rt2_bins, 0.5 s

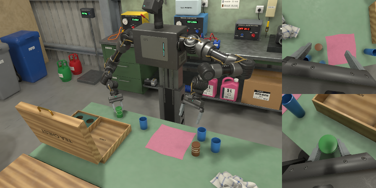R 370 -215 60, 40 49 -77, 77 -64 0, 50. L 462 403 259, 41 -12 -90, -27 -96 0, 110. Base. Camera 1472 812 1102, -69 -50 -52, -54 84 -9

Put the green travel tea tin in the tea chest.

0 164 116 201 129 128 94 154 128 128 128 128 128 128 0 128 128 128
